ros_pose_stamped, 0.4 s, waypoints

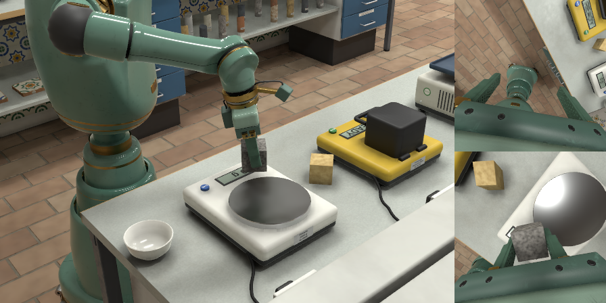R 476 -468 119, 17 5 -98, 14 -99 -2, 50. L 475 -26 343, 0 0 -100, 0 -100 0, 110. Camera 569 -1511 745, -12 85 -51, 99 12 -3
right_pose: {position: {x: 0.4759, y: -0.4678, z: 0.1186}, orientation: {x: -0.994, y: -0.069, z: -0.089, w: 0.017}}
right_gripper: {position: 0.0499}
left_pose: {position: {x: 0.4746, y: -0.0257, z: 0.3433}, orientation: {x: -1.000, y: 0.000, z: 0.000, w: 0.000}}
left_gripper: {position: 0.1100}

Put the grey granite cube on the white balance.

right_pose: {position: {x: 0.5049, y: -0.5398, z: 0.1136}, orientation: {x: -0.996, y: -0.008, z: -0.090, w: 0.005}}
right_gripper: {position: 0.0399}
left_pose: {position: {x: 0.4744, y: -0.0253, z: 0.3433}, orientation: {x: -1.000, y: 0.000, z: 0.000, w: 0.000}}
